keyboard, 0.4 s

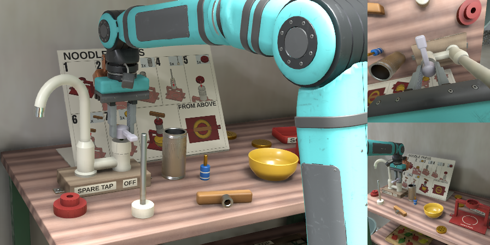R -124 392 1218, 0 100 0, -89 0 -46, 30. Camera 515, 1 29 96, 100 -4 0

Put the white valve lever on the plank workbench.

> r15 x30
